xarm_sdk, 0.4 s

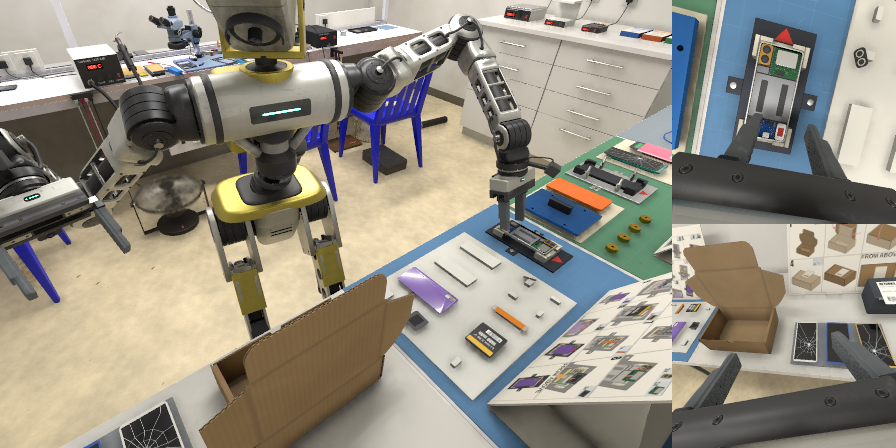R 287 -357 250, 78 36 -52, 45 -89 5, 110. L 298 501 57, 31 5 -95, 19 -98 1, 52. Base. Camera 766 -195 609, -71 33 -62, 42 91 0
right.set_servo_cartesian([287.4, -357.4, 250.4, 174.2, -58.7, 31.6])
right.set_gripper_position(850)
left.set_servo_cartesian([298.4, 501.3, 57.2, 179.6, -18.5, 11.2])
left.set_gripper_position(402)
base.move(0.0, 0.0, 0.0)

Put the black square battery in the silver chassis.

right.set_servo_cartesian([287.5, -357.5, 250.2, 174.2, -58.7, 31.6])
left.set_servo_cartesian([342.4, 447.2, 66.6, 180.5, -17.0, 11.4])
left.set_gripper_position(505)
